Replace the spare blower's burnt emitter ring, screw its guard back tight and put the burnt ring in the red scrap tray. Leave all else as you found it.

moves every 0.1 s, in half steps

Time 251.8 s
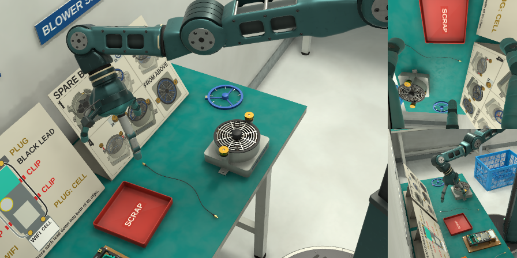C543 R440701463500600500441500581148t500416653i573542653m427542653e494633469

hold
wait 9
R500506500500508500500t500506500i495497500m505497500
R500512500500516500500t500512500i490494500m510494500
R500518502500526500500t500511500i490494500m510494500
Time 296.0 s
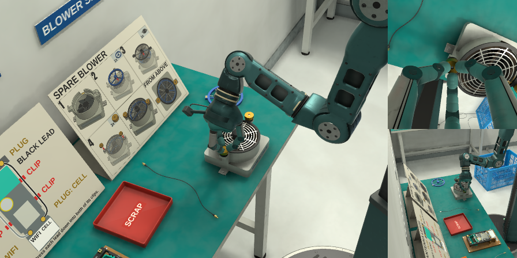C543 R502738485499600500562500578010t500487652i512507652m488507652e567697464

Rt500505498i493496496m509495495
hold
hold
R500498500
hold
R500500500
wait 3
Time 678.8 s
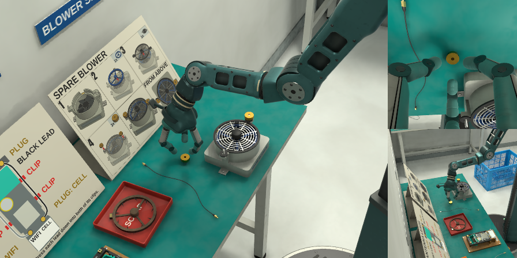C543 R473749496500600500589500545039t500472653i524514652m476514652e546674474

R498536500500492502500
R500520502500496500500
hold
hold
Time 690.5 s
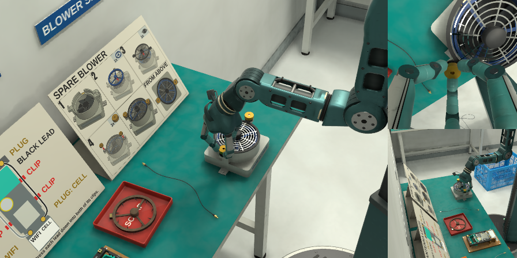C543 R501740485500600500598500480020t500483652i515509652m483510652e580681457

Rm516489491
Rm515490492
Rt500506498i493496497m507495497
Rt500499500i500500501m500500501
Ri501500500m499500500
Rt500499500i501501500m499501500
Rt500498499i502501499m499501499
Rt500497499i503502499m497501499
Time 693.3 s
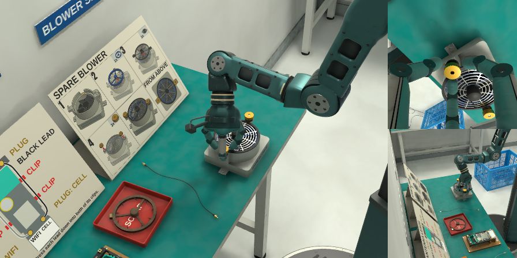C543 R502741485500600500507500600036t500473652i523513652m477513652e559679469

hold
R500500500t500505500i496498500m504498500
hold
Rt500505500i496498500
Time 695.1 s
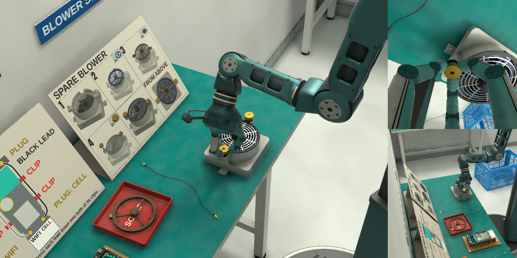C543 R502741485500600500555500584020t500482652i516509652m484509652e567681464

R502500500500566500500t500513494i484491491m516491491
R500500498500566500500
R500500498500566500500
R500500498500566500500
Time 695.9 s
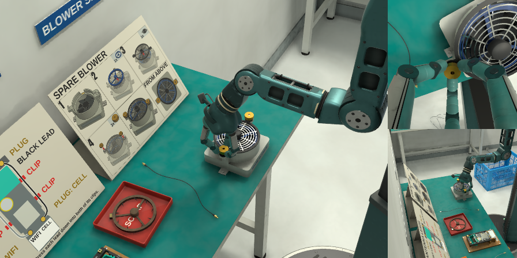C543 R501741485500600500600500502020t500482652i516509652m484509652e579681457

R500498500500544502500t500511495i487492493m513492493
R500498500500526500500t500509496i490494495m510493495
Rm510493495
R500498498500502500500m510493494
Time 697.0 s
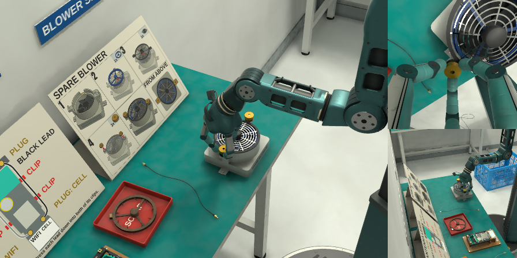C543 R501740485500600500598500480024t500480653i518510653m482510652e580681457

Rt500497500i502501500m497502500
Rt500494500i505503500m495503500
hold
Rt500497500
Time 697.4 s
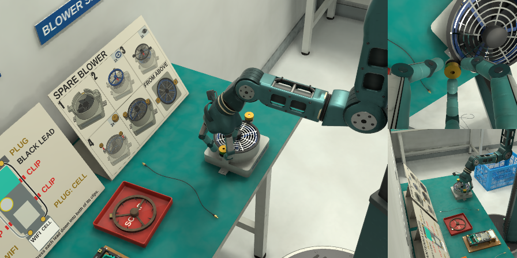C543 R501740485500600500598500480034t500475652i522513652m478513652e580681457

hold
R500500500500488500500
R500500500500470500500
R500500500500446500500
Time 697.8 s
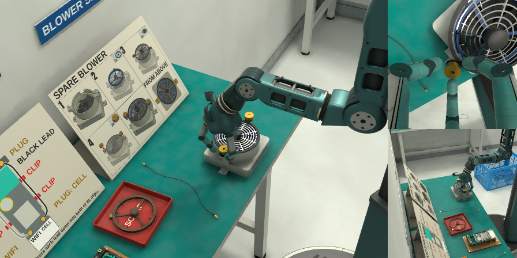C543 R502741485500600500600500490036t500474652i523513652m477513652e580681457

R500500500500424500500
R500500500500412500500
R498500502500410500500
R498500502500408500500
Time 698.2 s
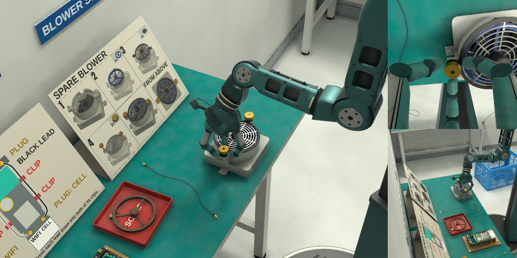C543 R502741485500600500587500549036t500474652i523513652m477513652e574681460

R498500502500408500500
R500500502500408500500
R500500502500408500500
R500500502498420498500
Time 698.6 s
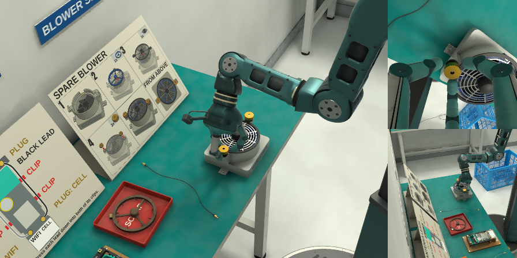C543 R502741485499600500537500593036t500474652i523513652m477513652e565680466

R500500500498438498500
R500498500500462498500
hold
R500500500500498500500
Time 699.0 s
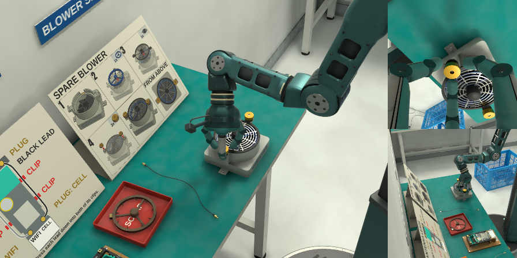C543 R502740485500600500507500600036t500474652i523513652m477513652e559679469

hold
hold
Rt500504500i496497500m503498500
R500500500
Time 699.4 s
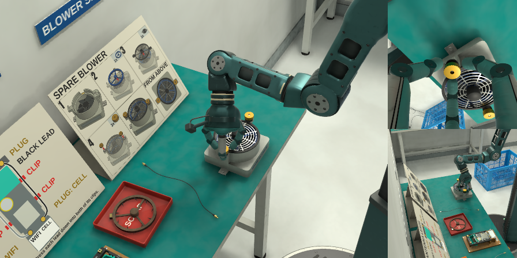C543 R502741485500600500507500600033t500476652i521512653m478513652e559679469

Rt500504500i496497500m503498500
Rt500504500i495497500m503498500
Rt500504500m503498500
Rt500504500i495497500m503498500
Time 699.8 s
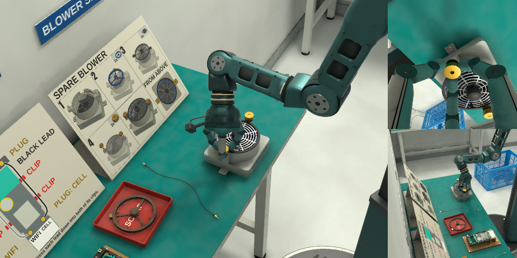C543 R502740485500600500507500600023t500480653i517510653m482510652e559679469

Rt500499500i500500499m503498500
Rt500499500i500500499m501499500
Rt500506497i492495496m505497497
Rt500510496i487492494m510494495
R500500500500508500500i488493495
R500500500500520500500t500509496i487493494m510494495
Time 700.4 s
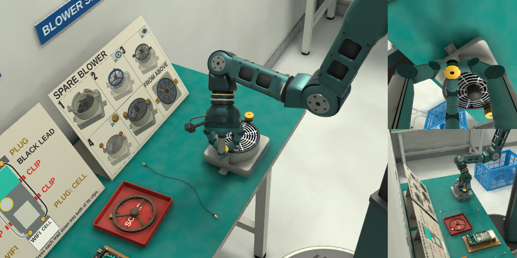C543 R501741485500600500511500599021t500481652i516509652m484510652e560679469

R500500500500538500500
R500500500500554500500
R500500500500564500500
R500500498500566500500
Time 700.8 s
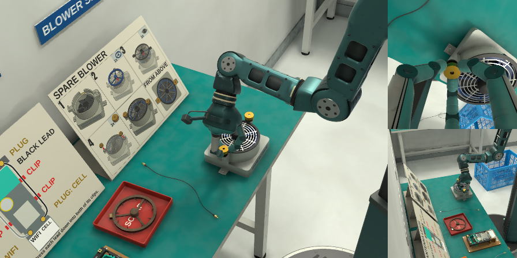C543 R501741485500600500550500587021t500481652i515509652m484510652e565680466

R500500498500566500500
R500500498500564502500t500509496i487493493m511494494
R500500498502564502500t500511495i485492492m513493493
R500500498502566500500t500512495i483491491m514492492
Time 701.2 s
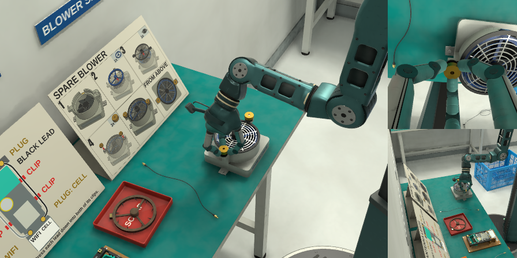C543 R502741485500600500584500554020t500482652i515509652m484509651e572681461

R500500498500566500500i483491490m515491492
R500500500500564500500i482491490
R500500500500564500500i482491490
R500500498502564500500t500510495i485492492m512493494
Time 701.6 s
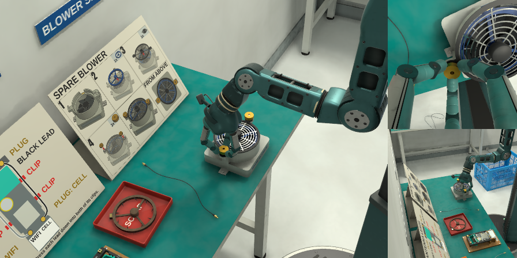C543 R502741485500600500600500508020t500482652i515509652m484509651e578681458

R500500498502558502500t500508497i487494494m510494496
R500500498500544502500t500509496i486493493m510494495
R500500500500528500500t500510496i485492492m512493494
Rt500512495i483491491m514492493
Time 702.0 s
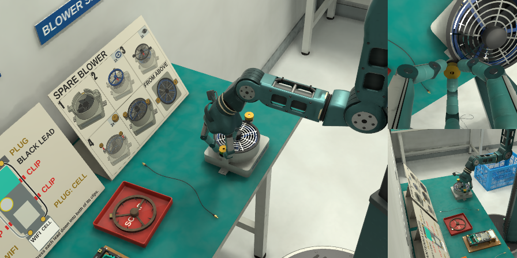C543 R502741485500600500598501480020t500482652i515509652m484509652e580681457

Rt500511495i485492492m512493494
Rt500508496i487494493m510494495
Rt500508497i487494494m509495496
Rt500504498i494497497m505497498
Rt500501500i500500501m501500500
Rt500499500i501500500m499500500
Rt500499500i501501500m499501500
Rt500498499i501501499m498501499
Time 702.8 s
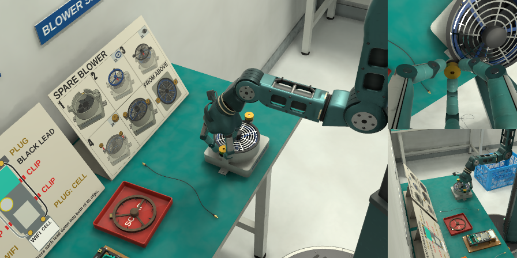C543 R502741485500600501598500480024t500480652i518510653m482510652e580681457

Rt500497499i502501499m497502499
Rt500494500i506503500m495503500
Ri505503500m496502501
hold
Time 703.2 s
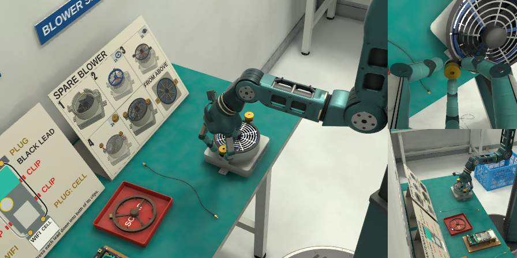C543 R502741485500600501598500480035t500474652i522513652m478513652e580681457

hold
R500500500500488500500
R500500500500470500500
R500500500500446500500
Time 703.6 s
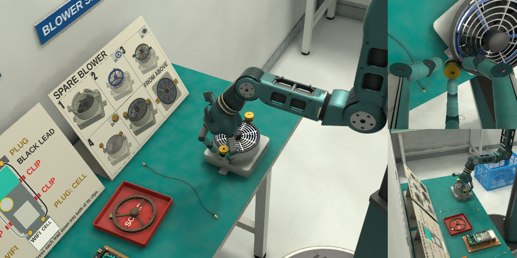C543 R502741485500600501600500495036t500474652i523513652m477513652e580681457

R500500500500424500500
R500500500498412500500
R500500502498408500500
R498500502500408500500
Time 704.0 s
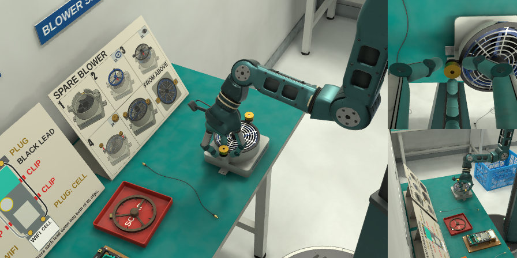C543 R502741485499600500583500556036t500474652i523513652m477513652e574681460

R498500500500408500500
R500500500500408500500
R500500502500410500500
R498500502500422498500
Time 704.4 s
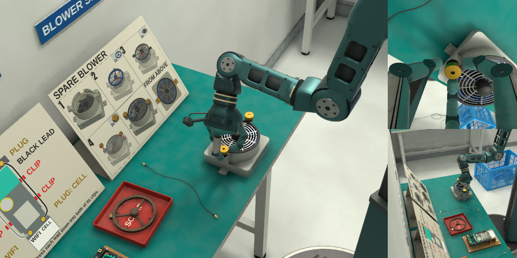C543 R502741485499600500530500595036t500474652i523513652m477513652e565680466

R498498500500438498500
R500498500498462498500
R500500500500484498500
hold
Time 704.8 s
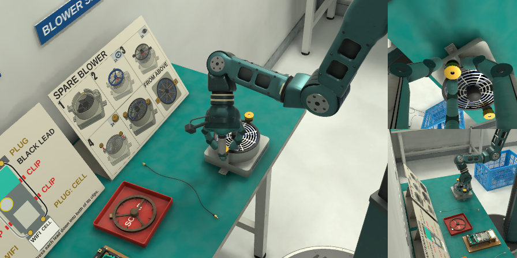C543 R502741485500600500506500600036t500474652i523513652m477513652e559679469

R500500500500500500500
hold
hold
Rt500505500i496498500m504498500
hold
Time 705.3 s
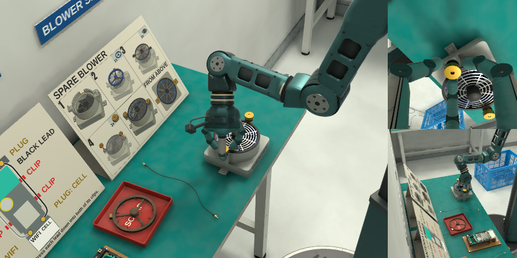C543 R502741485500600500507500600035t500475652i522513652m478513652e559679469

Rt500505500i496498500m504498500
Rt500505500i496498500m504498500
Rt500504500i496498500m504498500
Rt500505500i496498500m504497500
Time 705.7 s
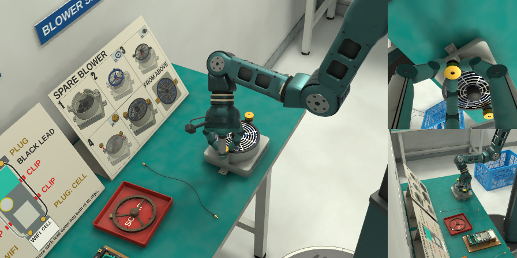C543 R502741485500600500507500600024t500481653i518510653m482510653e559679469

Rt500501499i499499499m502499499
Rt500506497i493496496m508495496
Rt500511494i486492492m514492492
Rt500513494i484491491m517490491
R500498500500508500500m516491491
R500498500500522500500
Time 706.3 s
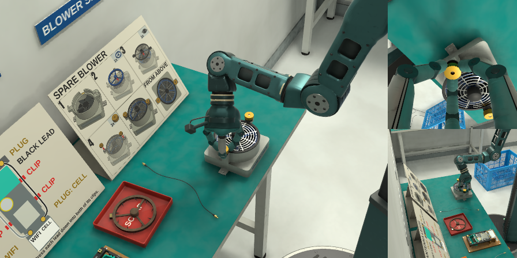C543 R502741485500600500509500600020t500482652i516509652m484509652e560679469

R500498502500540500500
R500498500500554502500
R500498500500562502500
R502498502500566500500
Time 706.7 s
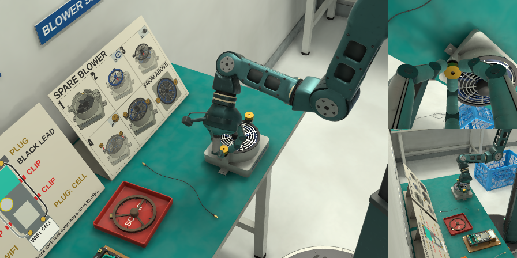C543 R502741485500600500544501590020t500482652i516509652m484509652e565680466

R502498500500566500500
R500498500502566500500
R500498500502564500500
R502498500502564502500
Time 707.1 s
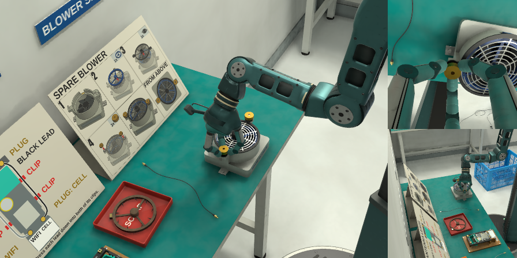C543 R501741485500600500581500559020t500482652i516509652m484509652e572681461

R502498500500566502500
R502498500500566500500
R502498500500564500500
R502498500502564500500
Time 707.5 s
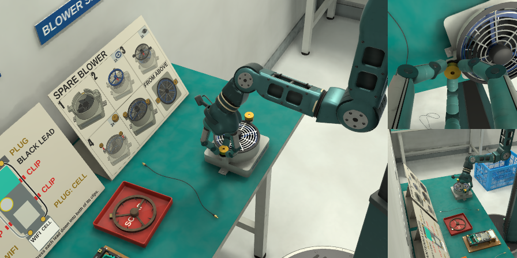C543 R501741485500600500599500514020t500482652i516509652m484509652e578681458

R500498500502558500500
R500500500500544500500
R500498500500526502500
R500498500500512500500
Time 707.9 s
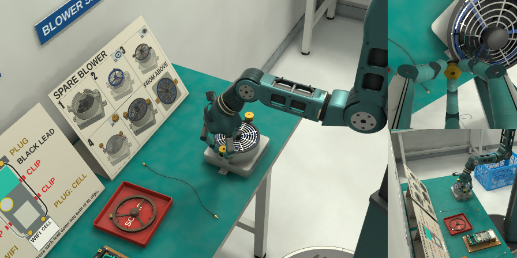C543 R501741485499600500598501482020t500482652i516509652m484509652e580681457

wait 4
R502498500
hold
hold
Rt500509496i490494495m511493494
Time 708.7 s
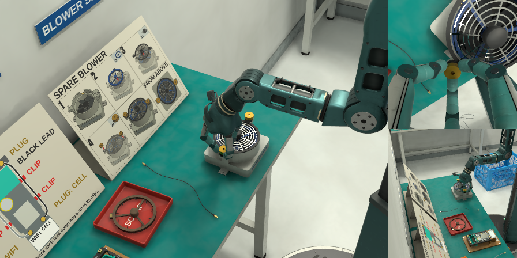C543 R501741485500600500598500480021t500482652i516509652m484510652e580681457

Rt500503499i497498499m503498499
Rt500499500i501500500m499500500
R502498498t500499500i501501500m499501500
Rt500498500i501501500m499501500
Rt500498499i502501499m498501499
R500500500t500495500i504503500m495503500
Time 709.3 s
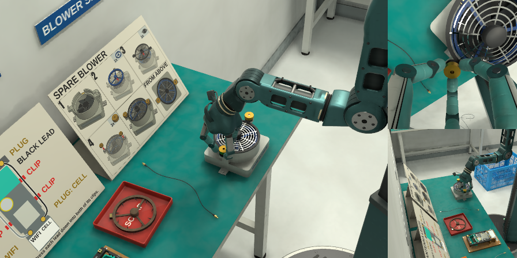C543 R502741485500600500598500480026t500479652i518511652m482510652e580681457

Rt500495500
hold
hold
R500500500500496500500i501501500
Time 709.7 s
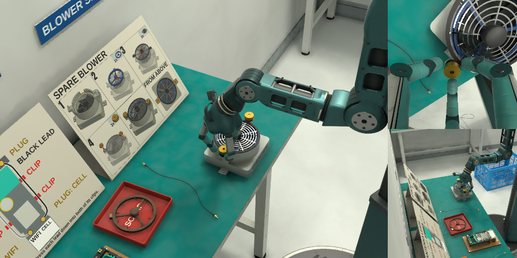C543 R502741485500600500598500480035t500474652i522513652m477513652e580681457

R500500500500480500500
R500500500500458500500
R500500500500434500500
R500500500500418500500
